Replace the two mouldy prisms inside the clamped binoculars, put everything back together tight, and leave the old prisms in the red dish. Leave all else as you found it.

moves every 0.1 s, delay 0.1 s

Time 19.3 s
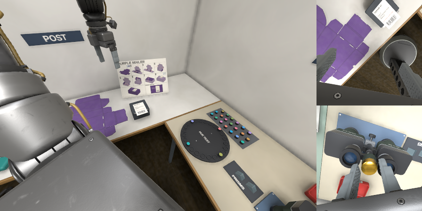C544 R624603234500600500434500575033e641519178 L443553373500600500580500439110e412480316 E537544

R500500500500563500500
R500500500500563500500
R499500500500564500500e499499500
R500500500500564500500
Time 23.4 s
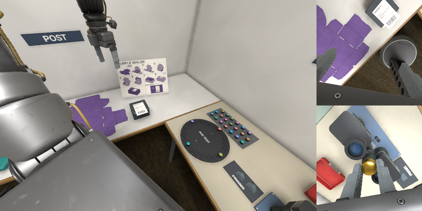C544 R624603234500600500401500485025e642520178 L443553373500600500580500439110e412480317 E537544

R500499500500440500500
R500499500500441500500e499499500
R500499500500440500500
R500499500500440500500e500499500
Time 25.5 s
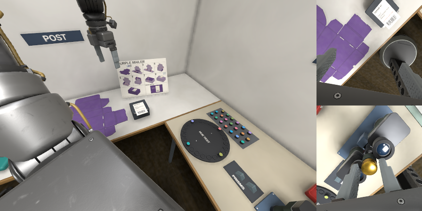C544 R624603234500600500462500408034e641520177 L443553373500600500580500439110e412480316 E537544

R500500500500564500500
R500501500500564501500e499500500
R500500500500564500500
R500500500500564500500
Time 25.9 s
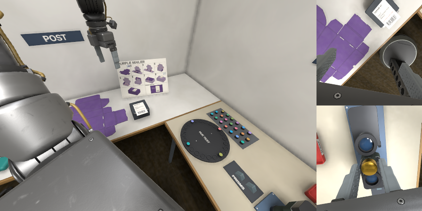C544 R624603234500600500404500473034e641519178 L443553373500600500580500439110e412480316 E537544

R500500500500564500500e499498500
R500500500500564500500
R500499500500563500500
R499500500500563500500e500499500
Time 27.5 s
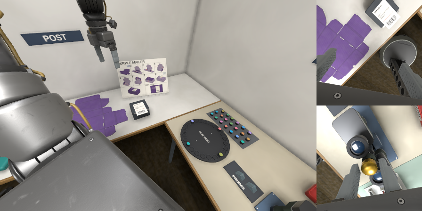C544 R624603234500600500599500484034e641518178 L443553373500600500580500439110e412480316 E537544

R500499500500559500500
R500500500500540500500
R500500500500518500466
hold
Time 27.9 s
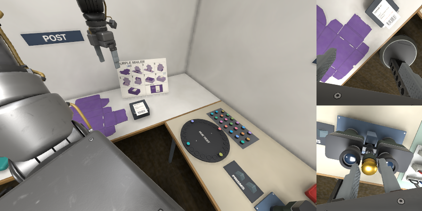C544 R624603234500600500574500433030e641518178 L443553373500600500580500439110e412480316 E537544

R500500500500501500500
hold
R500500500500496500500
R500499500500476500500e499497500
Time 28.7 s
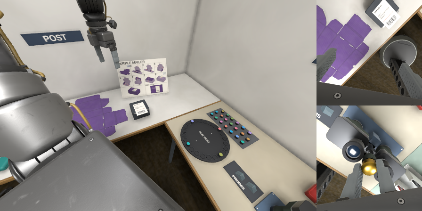C544 R624603234500600500600500496025e641518178 L443553373500600500580500439110e412480317 E537544

R500499500500440500500
R500499500500440500500e500499499
R500499500500440500500
R500499500500440500500
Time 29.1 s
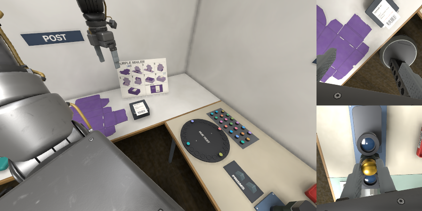C544 R624603234500600500569500572025e641518178 L443553373500600500580500439110e412480316 E537544

R500499500501441500500e500501498
R500499500501440500500
R500499500500441500500
R500499500500441500500e501501499
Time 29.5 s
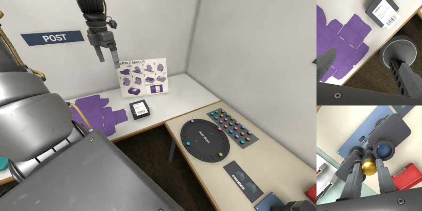C544 R624603234500600500493500600025e641519178 L443553373500600500580500439110e412480316 E537544

R500499500501441500500e498497499
R500499500501440500500
R500499500501440500500
R500499500501440500500
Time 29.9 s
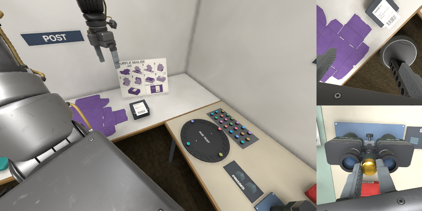C544 R624603234500600500422500563025e641519178 L443553373500600500580500439110e412480316 E537544

R500499500501439500500e499500499
R500499500500441500500
R500499500500441500500
R500499500500441501500e500501499
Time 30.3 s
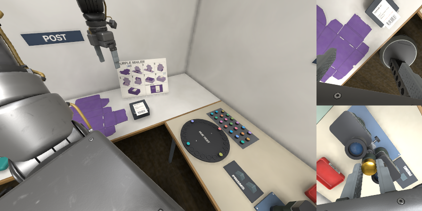C544 R624603234500600500401500484025e641519178 L443553373500600500580500439110e412480316 E537544

R500499500500441500500
R500499500500440500500
R500499500500441500500e501501499
R500499500500441500500
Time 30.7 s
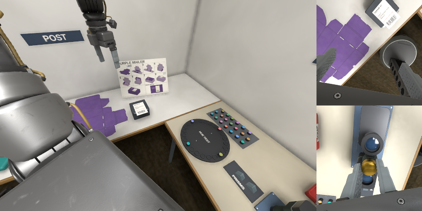C544 R624602234500600500445500416025e641520178 L443553373500600500580500439110e412480316 E537544

R500499500500440500500e500499499
R500499500500440500500
R500499500500444500500e500499499
R500499500500464501500
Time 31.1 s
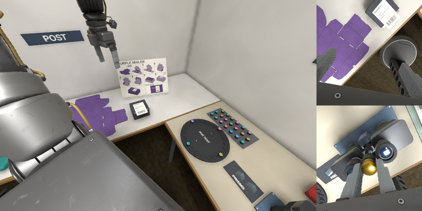C544 R624602234500600500523500403025e641520178 L443553373500600500580500439110e412480316 E537544

R500499500500485500500
hold
hold
R500499500500500500510
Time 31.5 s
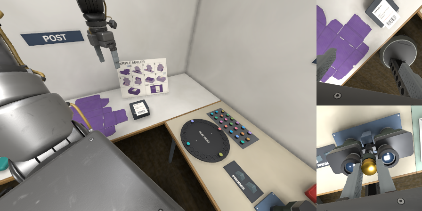C544 R624603234500600500536500407025e641520178 L443553373500600500580500439110e412480316 E537544

R500499500500500500509
hold
hold
R500500500500504500500
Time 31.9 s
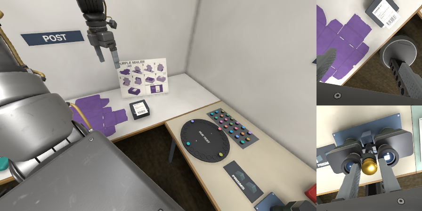C544 R624602234500600500536500407034e642520178 L443553373500600500580500439110e412480316 E537544

R500500500500525500500
R500500500500547500500e499498500
R500500499500560500500
R500500500500564500500
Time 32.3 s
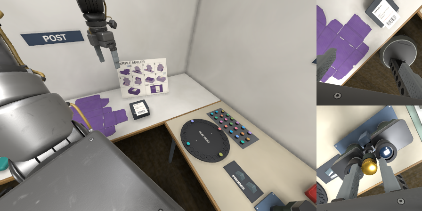C544 R624602234500600500483500402034e641519178 L443553373500600500580500439110e412480316 E537544

R499500500500564500500e500499500
R500500500500563500500
R500500500500564500500
R500501499500564500500e499499500
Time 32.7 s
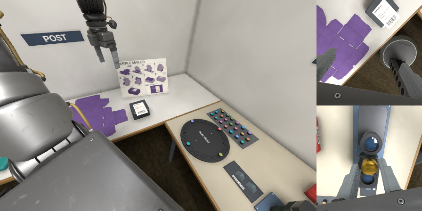C544 R624603234500600500412500452034e642520178 L443553373500600500580500439110e412480317 E537544

R500500500500564500500
R500499500500564500500
R499500500500565500500e500500500
R500500500500564500500
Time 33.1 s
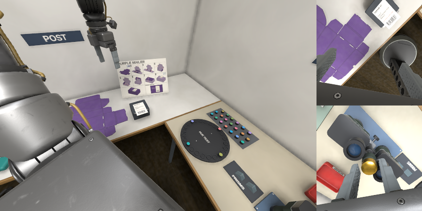C544 R624602234500600500408500538034e641519177 L443553373500600500580500439110e412480317 E537544

R500500500500564500500e499497500
R500500499499564501500
R500500500499563500500
R500500500500563500500e499498500
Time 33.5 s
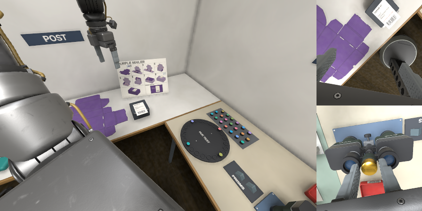C544 R624603234500600500472500596034e641519178 L443553373500600500580500439110e412480317 E537544

R500500500500564500500
R500500500500564500500
R500500500500563500500e499498501
R500500500500564500500
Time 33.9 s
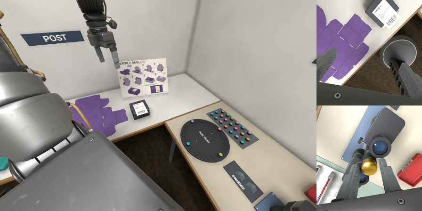C544 R624603234500600500556500583034e641519178 L443553373500600500580500439110e412480317 E537544

R500499500500565500500
R499500500499564501500e499499501
R500500500499564501500
R500500500500564500500
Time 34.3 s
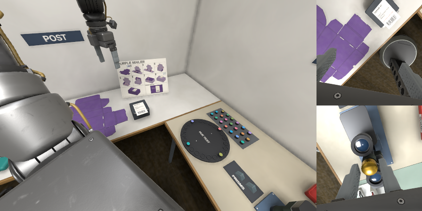C544 R624602234500600500600500508034e641518178 L443553373500600500580500439110e412480316 E537544

R500500500500565500500e499498500
R500500499500560500500
R500500500500540500500
R500500500500518500466
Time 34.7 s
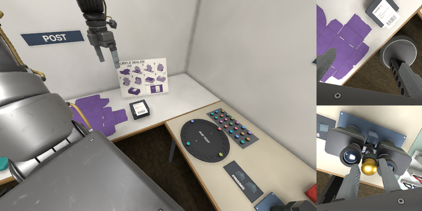C544 R624602234500600500576500435034e641518178 L443553373500600500580500439110e412480316 E537544

hold
hold
R500500500500500500500
R500500500500496500500
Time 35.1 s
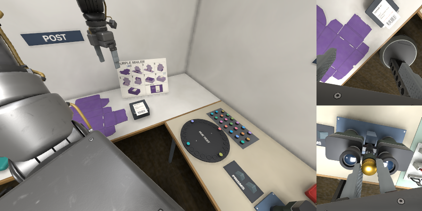C544 R624602234500600500573500432025e641518178 L443553373500600500580500439110e412480316 E537544

R500499500500477500500
R500499500500456500500e500499500
R500499500500444500500
R500499500500441500500
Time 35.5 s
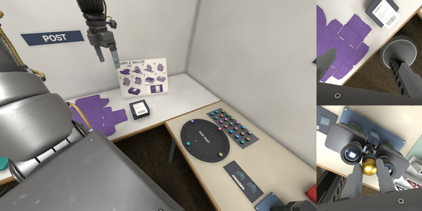C544 R624603234500600500597500476024e641518178 L443553373500600500580500439110e412480316 E537544

R500499500500440500500e500500499
R500499500501441500500
R500499500501440500500e499499499
R500499500500440500500
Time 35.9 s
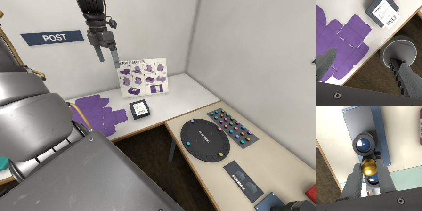C544 R624602234500600500582500557024e641518177 L443553373500600500580500439110e412480316 E537544

R500499500500441500500
R500499500500440500500e500500499
R500499500501440500500
R500499500501440500500
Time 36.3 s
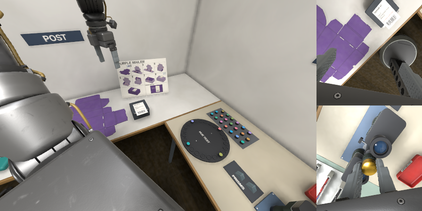C544 R624602234500600500514500599024e641518178 L443553373500600500580500439110e412480316 E537544

R500499500501441500500e500500499
R500499500501440500500
R500499500501441500500
R500499500501441500500e500501498
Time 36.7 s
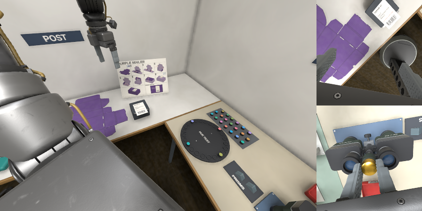C544 R624602234500600500437500577024e641519178 L443553373500600500580500439110e412480316 E537544

R500499500501440500500
R500499500501440500500
R500499500501441500500e499500498
R500499500500441500500
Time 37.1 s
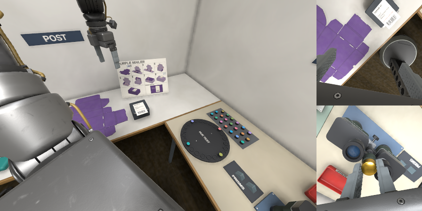C544 R624602234500600500400500506024e641519178 L443553373500600500580500439110e412480316 E537544

R500499500500440500500
R500499500500440501500e500501499
R500499500500440501500
R500499500500440500500
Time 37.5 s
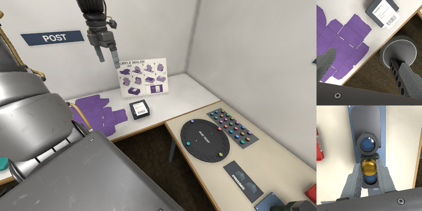C544 R624602234500600500429500429024e641519178 L443553373500600500580500439110e412480316 E537544

R500499500500441500500e500500500
R500499500500441500500
R500499500500440500500
R500499500500444500500e500499500
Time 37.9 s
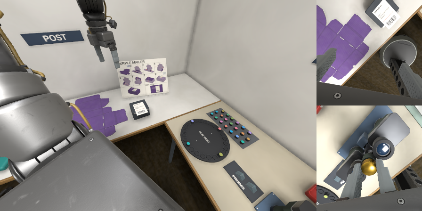C544 R624602234500600500504500400024e642520178 L443553373500600500580500439110e412480316 E537544

R500499500500463500500
R500499500500484500500
hold
hold
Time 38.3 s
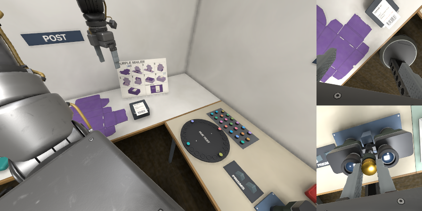C544 R624602234500600500537500407024e641520178 L443553373500600500580500439110e412480316 E537544

R500499500500501500510
R500499500500501500509
R500499500500500500500
hold
R499500500500504500500
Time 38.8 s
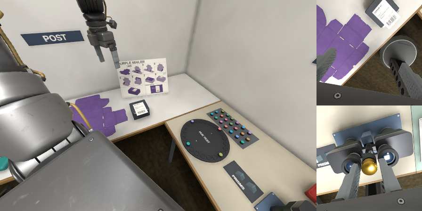C544 R624602234500600500536500407033e641519178 L443553373500600500580500439110e412480316 E537544

R499500500500525500500
R500500500500548500500e500499499
R500500499500561500500
R500500499500563500500
